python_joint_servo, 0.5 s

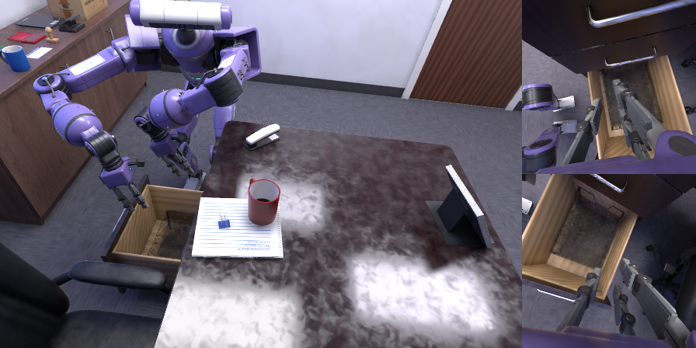R joints 99 68 -63 101 -95 66 -47, 660 -87 593, 9 32 -94, 97 18 15, 30. L joints 142 38 -111 115 96 -83 13, 471 32 606, -3 44 -90, 100 2 -2, 28. Torso joints 156. Camera 1366 374 1485, -72 -3 -69, -10 99 7
right.servo_j([1.735, 1.186, -1.097, 1.768, -1.661, 1.154, -0.825])
right.gripper.move(0.030)
left.servo_j([2.472, 0.666, -1.939, 2.012, 1.682, -1.441, 0.235])
left.gripper.move(0.028)
torso.move(0.156)

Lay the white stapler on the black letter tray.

right.servo_j([1.898, 1.281, -1.029, 1.835, -1.500, 1.397, -0.918])
right.gripper.move(0.065)
left.servo_j([2.672, 0.936, -1.858, 2.170, 1.787, -1.553, 0.107])
torso.move(0.155)
